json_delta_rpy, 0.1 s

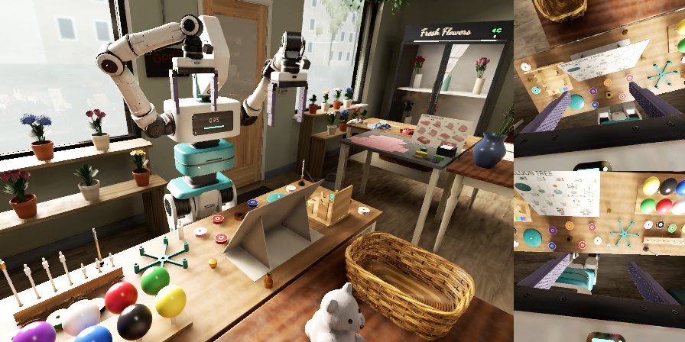R 335 -164 554, 0 0 -100, 0 -100 0, 128. L 510 106 520, 0 0 -100, 0 -100 0, 128. Base. Camera 1257 -568 733, -74 55 -38, 58 81 3

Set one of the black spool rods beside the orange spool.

{"base": {"forward": 3.2, "left": -0.1, "turn_left": 1.7}}
